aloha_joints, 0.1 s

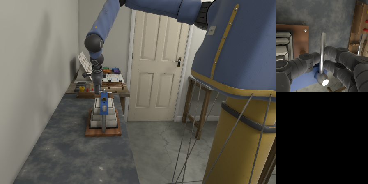R joints 103 33 -136 109 -79 -9 -106, 673 -395 159, -2 -49 -87, -1 -87 50, 5, tips 0 -15 176, 15 13 178, -15 13 178. Torso joints 898. Camera 671 725 551, -22 -92 -33, -97 20 9
[1.804, 0.568, -2.375, 1.895, -1.374, -0.155, -1.842, 0.04, 0.000, -0.015, 0.176, 0.015, 0.013, 0.178, -0.015, 0.013, 0.178, 0.898]

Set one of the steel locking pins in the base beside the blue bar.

[1.804, 0.568, -2.375, 1.895, -1.375, -0.155, -1.843, 0.05, 0.000, -0.017, 0.176, 0.015, 0.015, 0.178, -0.015, 0.015, 0.178, 0.898]
